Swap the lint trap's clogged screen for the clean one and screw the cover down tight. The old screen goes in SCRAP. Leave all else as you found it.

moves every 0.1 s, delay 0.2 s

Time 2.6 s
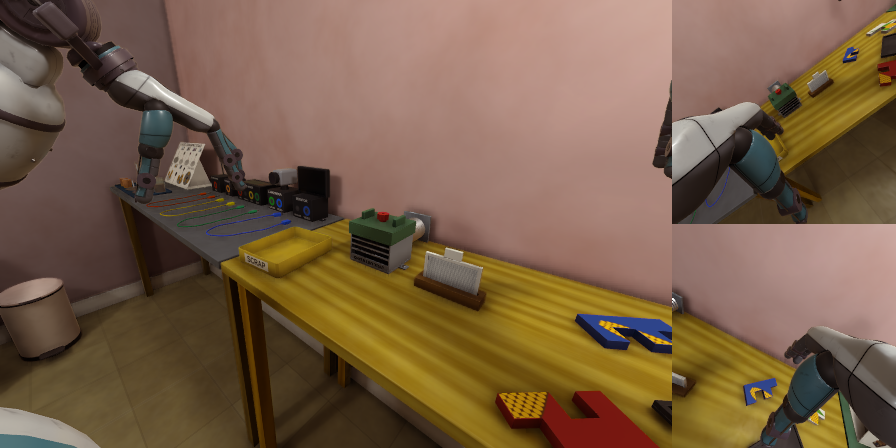C519 R611507338501600500576499565119t521486652i530630654m506630655e619501219 L441520361500600500425500434119t521514652i530370654m506370654e348548321 E548519

hold
B501501501
B502505504
B504510508
B506516512
B509521516
B511526520
B512529523
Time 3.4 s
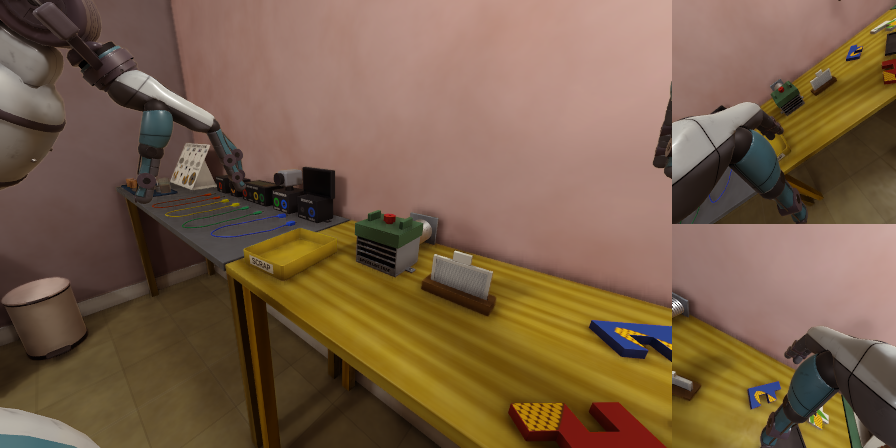C519 R611507338501600500576499565119t521486652i530630654m506630655e618501222 L441520361500600500425500434119t521514652i530370654m506370654e347548322 E548519

B513533525
B514535527
B515537528
B515539530
B515539530
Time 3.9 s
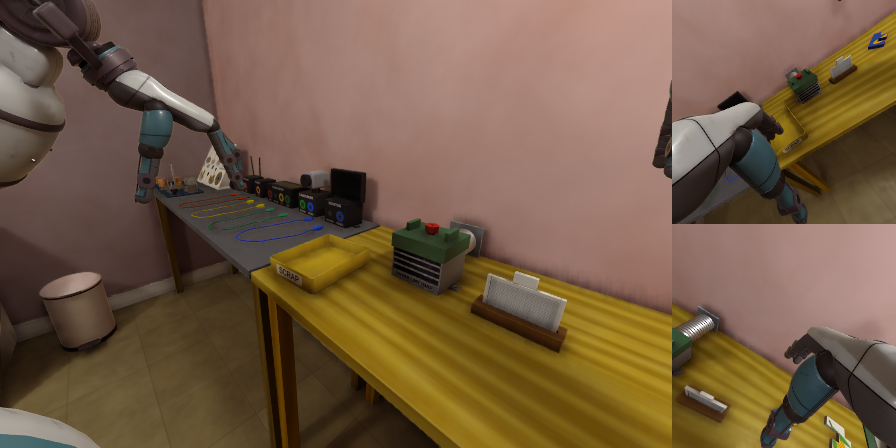C519 R611507338501600500576499565119t521486652i530630654m506630655e619501219 L441520361500600500425500434119t521514652i530370654m506370654e348548321 E548519

B515539530
B515538529
B514536528
B513533526
B512530523
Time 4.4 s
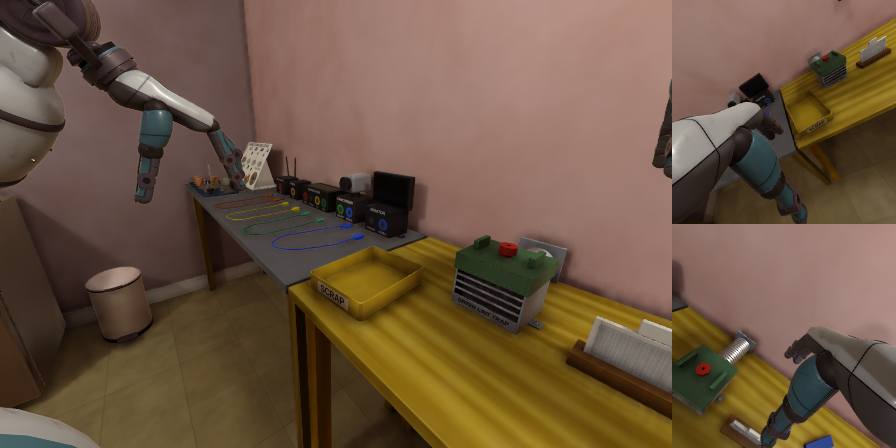C519 R611507338501600500576499565119t521486652i530630654m506630655e618501222 L441520361500600500425500434119t521514652i530370654m506370654e346548321 E548519

B511526520
B509522517
B507517514
B505512510
B503507505
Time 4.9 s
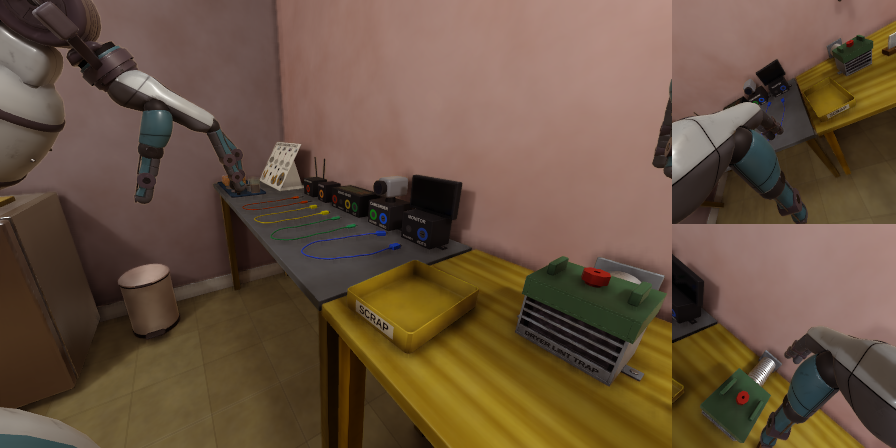C519 R611507338501600500576499565119t521486652i530630654m506630655e619501218 L441520361500600500425500434119t521514652i530370654m506370654e348548320 E548519

hold
hold
hold
hold
hold
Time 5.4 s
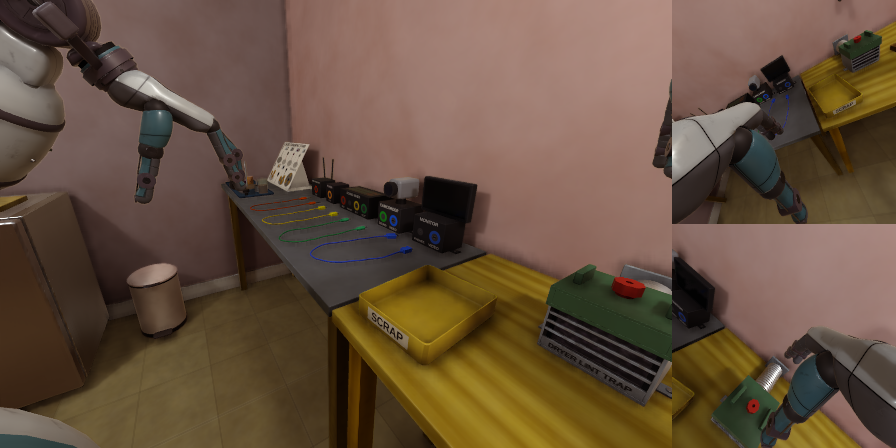C519 R611507338501600500576499565119t521486652i530630654m506630655e619501219 L441520361500600500425500434119t521514652i530370654m506370654e348548321 E548519

E499500
E484503
E456508
E421514
E392519
